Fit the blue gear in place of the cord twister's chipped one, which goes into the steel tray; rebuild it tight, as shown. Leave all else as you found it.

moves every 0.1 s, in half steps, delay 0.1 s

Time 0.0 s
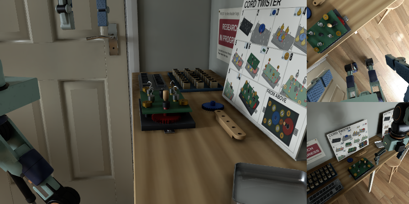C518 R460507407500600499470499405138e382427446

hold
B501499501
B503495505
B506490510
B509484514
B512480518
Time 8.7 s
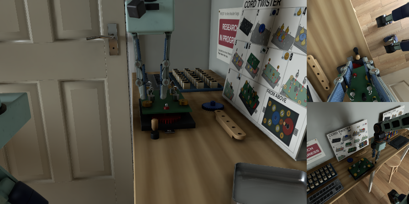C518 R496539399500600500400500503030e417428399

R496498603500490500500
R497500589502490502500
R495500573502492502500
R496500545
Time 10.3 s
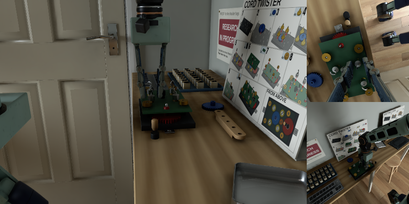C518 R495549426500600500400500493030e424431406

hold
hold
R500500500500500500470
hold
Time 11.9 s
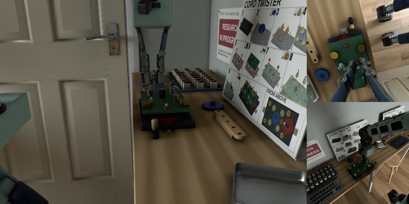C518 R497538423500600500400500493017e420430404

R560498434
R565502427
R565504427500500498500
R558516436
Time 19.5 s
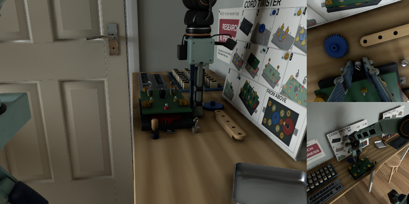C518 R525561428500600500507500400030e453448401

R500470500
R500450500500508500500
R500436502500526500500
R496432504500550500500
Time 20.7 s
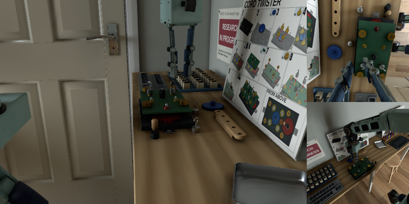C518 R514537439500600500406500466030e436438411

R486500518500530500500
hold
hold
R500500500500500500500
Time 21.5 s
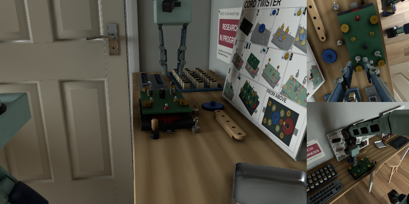C518 R510538443501600500400501493030e434436414

R500544500
R498546500
R500536500
R500526500
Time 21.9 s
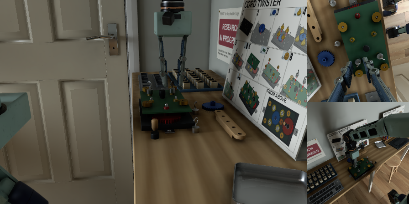C518 R510546443500600500400500493030e436438415

R500514500
hold
R500500500
R500500500500500500470
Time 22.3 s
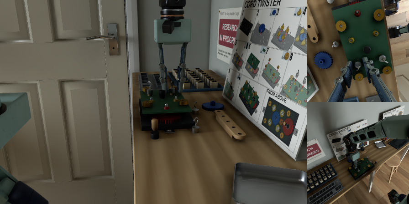C518 R510550443500600500400500493030e437439415

hold
hold
hold
hold
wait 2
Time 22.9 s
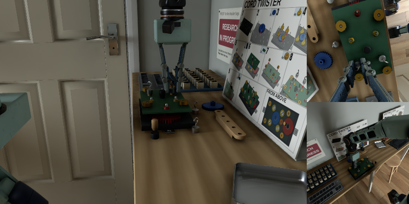C518 R510550443500600500400500493017e437439415

hold
R500498500
R500482500
R500462500
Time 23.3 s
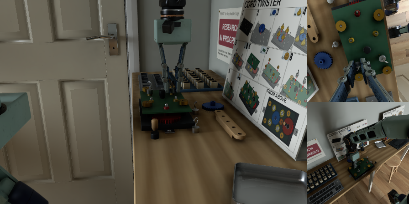C518 R510550443500600500400500493017e437439415

R504454502
R511458505
R531474513
R553492523
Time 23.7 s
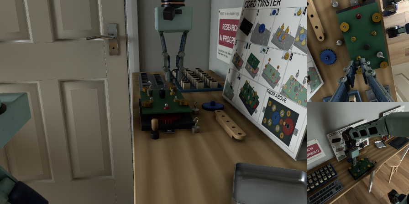C518 R511541444500600500400500493017e435437414

R569508529
R571520531e564550518
R557540524
R536560515
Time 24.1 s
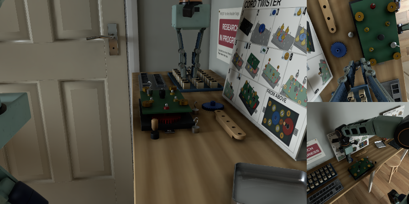C518 R524541450499600499400499493016e447446418

R517570506
R504570502
R500556500
R500538500
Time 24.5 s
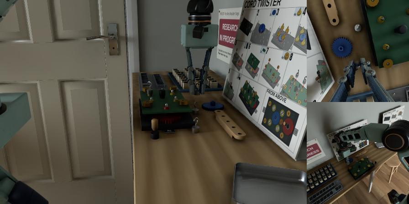C518 R529556452500600500400500493016e454453421

R500518500
R498508498
hold
hold
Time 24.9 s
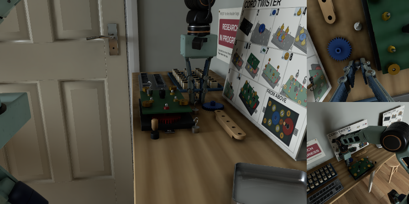C518 R529561452500600500400500493016e455455421

R500504500500500502513
hold
hold
R500498500
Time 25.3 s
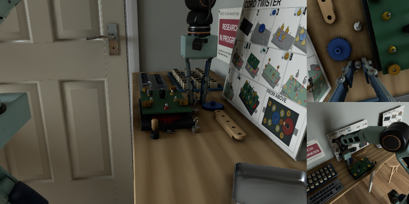C518 R529561452500600500400500493029e455455421

R500484500
R500458500
R498434500
R494420499
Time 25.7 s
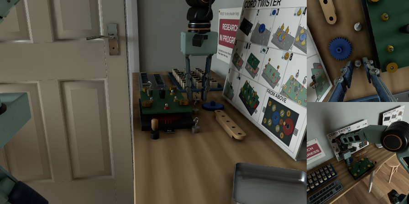C518 R529557452500600500400500493030e454454421

R481420494
R461432490
R438454484
R415476478
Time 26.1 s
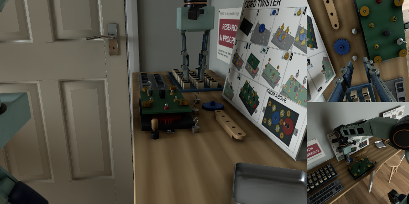C518 R525541450500600500400500493030e446446418

R401490474
R397498474
R409500477
R428500481
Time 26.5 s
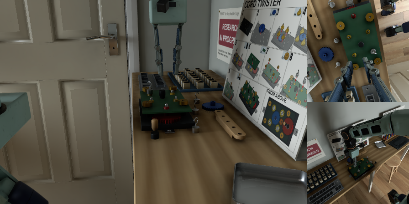C518 R504537445501600500400501493030e429434413

R455500488
R481500496
hold
hold
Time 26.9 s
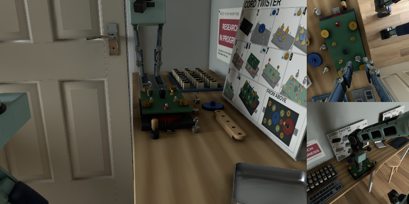C518 R494537442501600500400501493030e420430410

hold
R500518500
R500534500
R500544498
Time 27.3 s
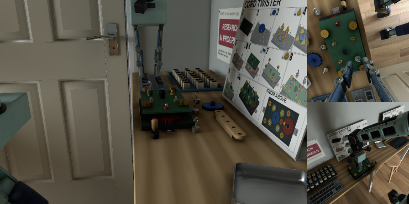C518 R494539442500600500400500493030e421431410

R500544498
R502536500
R500528500
R500514500
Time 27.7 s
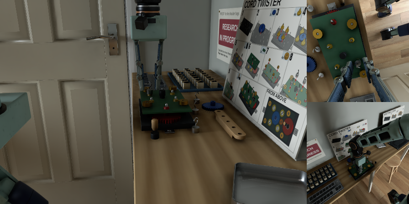C518 R494548442499600500400499493030e425432412

hold
R500502500
R500500500500502500470
R500500500
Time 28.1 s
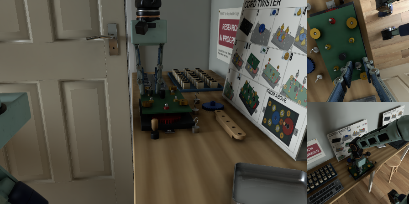C518 R494550442500600500400500493030e426433412

hold
hold
hold
hold
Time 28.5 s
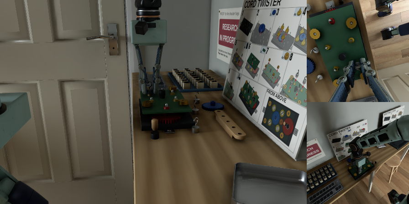C518 R494550442500600500400500494017e426433412

R500498500
R500482500
R500464500
R500456504
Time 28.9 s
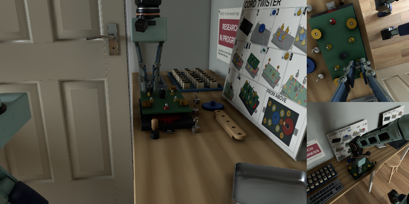C518 R494547442500600500400500494017e425432412

R501458510
R501472526
R505488548
R507498572
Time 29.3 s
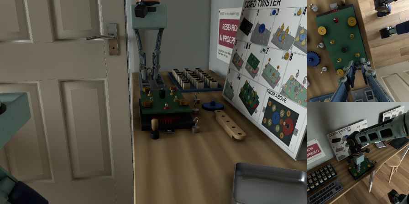C518 R494540446500600500400500494017e423431411

R507502586
R506512584
R505524570
R505544550
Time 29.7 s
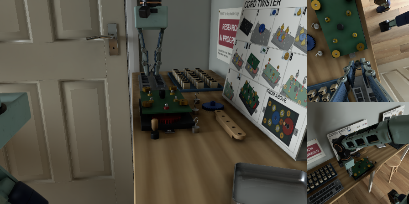C518 R496541464499600500400499494016e428435419

R503560528
R501568510e527520511
R500566502
R502552500
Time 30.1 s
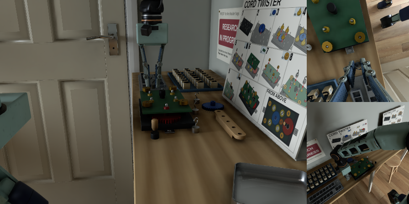C518 R496555469500600500400500494016e434440424

R500534500
R498516500
R500506500
hold
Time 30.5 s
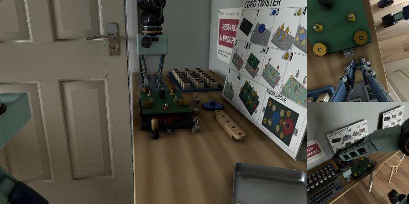C518 R496561469500600500400500494016e437442426

hold
R500500500
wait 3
R500500500500500500513
hold
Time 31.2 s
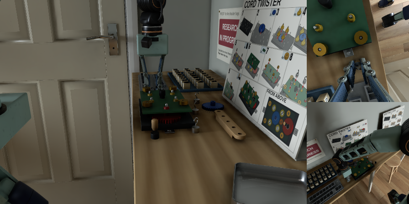C518 R496561469500600500400500494017e437442426

hold
hold
R500492500
R500470500
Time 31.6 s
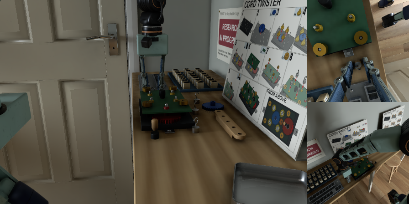C518 R496561469500600500400500494030e437442426

R500448500500502500504
R500436496500508500500
R497440488500516500500
R491454475498526500500
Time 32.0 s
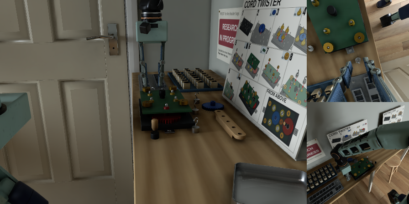C518 R496549469500600501400500498034e433439423

R488472457498532500500
R484488439500534502500
R483496435500530502500
R487502447500524500500
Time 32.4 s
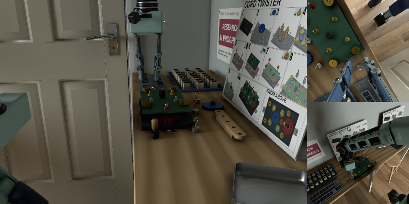C518 R493544458500600500402500522034e427434418

R491504469498516500500
R496504484498510500500
hold
R500500500
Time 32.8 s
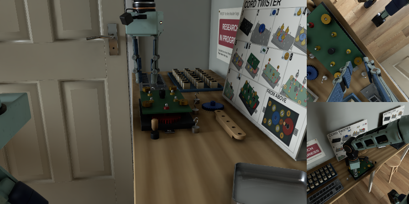C518 R491545452500600500405500532034e423432415

hold
R500504500
R500516500
R500526500
R500526500
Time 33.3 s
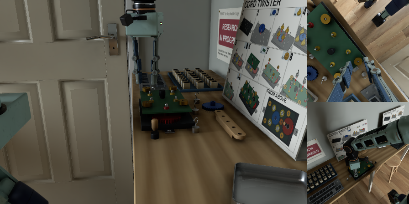C518 R491546452500600500405500532034e424433416

R498520500
R500510500
R500504500500500500480
hold
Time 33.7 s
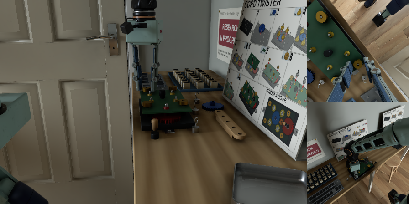C518 R491550452500600500405500532034e425434417

hold
hold
hold
hold
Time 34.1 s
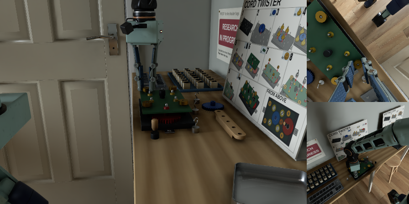C518 R491550452500600500405500532022e426434417

R500500500500482500500
R500500500500438500500
R500500500500402500500
R500500500500392500500
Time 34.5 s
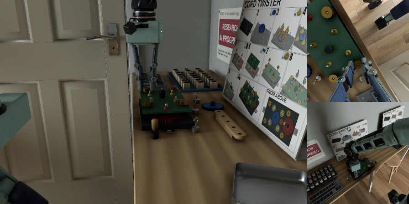C518 R491550452500600500401500511022e426434416

R500500498502390500500
R500500498502390500500
R500500500500390500500
R500500500500390500500
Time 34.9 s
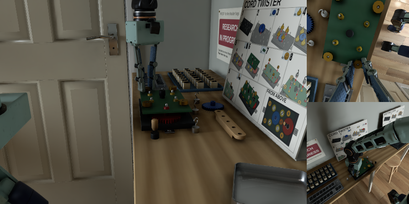C518 R491550452500600500432500426022e428434412

R498500498500390500500
R498500498502390500500
R498500498502390500500
R498500498502392500500
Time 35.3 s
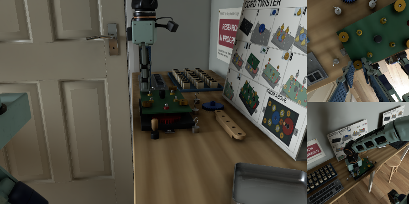C518 R491550452500600500500500400022e430434410

R498500498500392500500e514504477
R498500498500390500500
R498500498500390500500
R498500498500392500500
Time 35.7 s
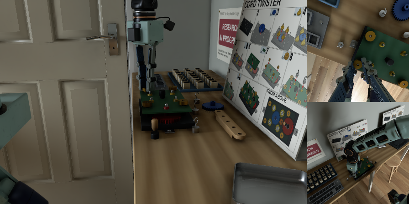C518 R491550452500600500574500433022e432435405

R498500498502388500500
R498500498502390500500
R498500498500388500500
R498500498500388500500
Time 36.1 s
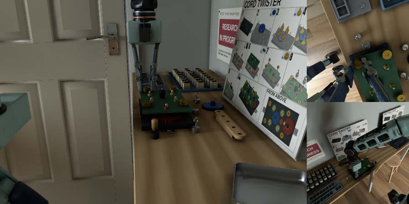C518 R491550452500600500598500520022e436436400

R498500498500388500500
R498500498500390500500
R498500498500388500500
R498500498502390500500
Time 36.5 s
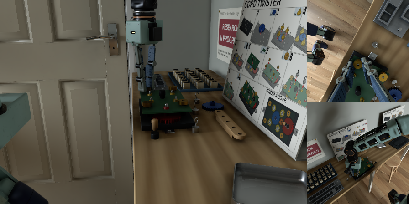C518 R491550452500600500559500581022e439438396

R498500498502408500500e523516468
R498500498500450500500
hold
hold
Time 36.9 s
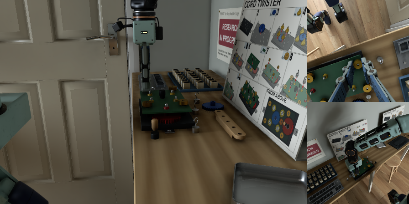C518 R491550452501600500499500600022e442440391

R498500498500500502511
hold
hold
hold
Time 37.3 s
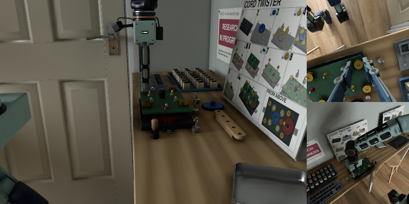C518 R491550452500600500498500600033e443441390

R500500500500504500500
R500500500500540500500
R500500500500584500500
R500500502498604500500
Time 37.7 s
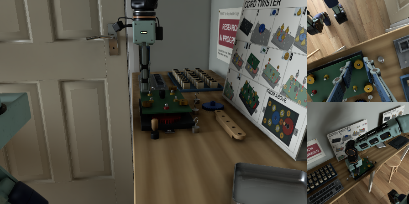C518 R491550452500600500511500599033e442440391

R500500500498610500500
R502500500500610500500
R500498500500612500500
R500500500498612500500
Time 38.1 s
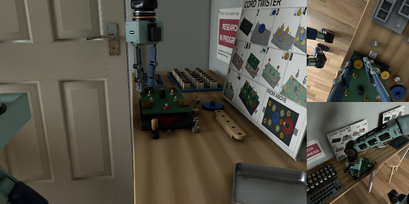C518 R491550452500600500580500560033e437437398

R500500500498612500500
R500500500500610500500
R500500500500610500500
R500500500498610500500
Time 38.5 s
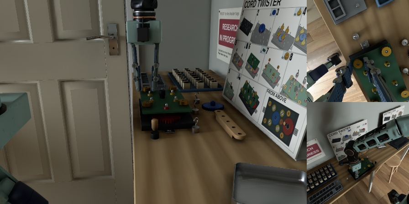C518 R491550452500600500598500479033e434435403

R500500500498610500500
R500498500500608500500
R502500500500612500500
R500500500500612502500
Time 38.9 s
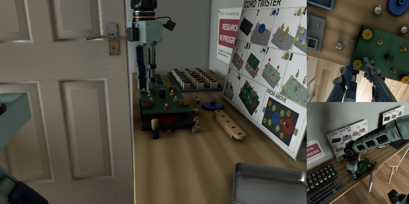C518 R491550452500600500551500414033e431434407

R500500500500612502500
R500500500500610500500
R500500500498610500500
R500500500498612500500
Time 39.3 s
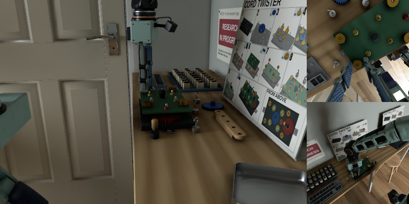C518 R491550452500600500459500409033e428434412

R500500500500610500500
R500500500500612500500
R500500500500612500500e495500509
R500500500500610500500
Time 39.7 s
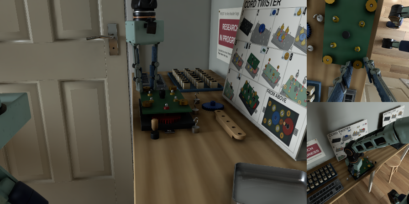C518 R491550452500600500408500461033e427433414

R500500498498610500500
R500500500500610502500
R500500502500606502480
R500500500500572500500
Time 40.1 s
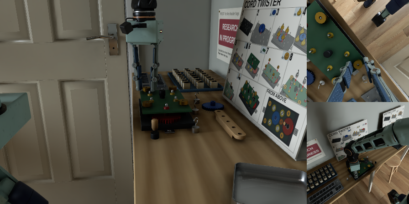C518 R491550452500600500414500552033e425434418

R500500500498528500500
hold
R500500500500500500500
hold
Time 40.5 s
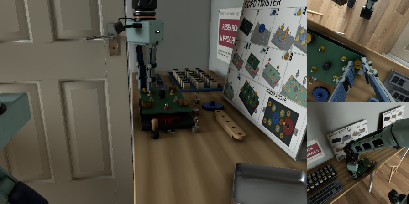C518 R491550452499600500428500570022e425434418

R500500500500496500500
R500500498500462500500
R500500498500418498500
R500500498500394498500
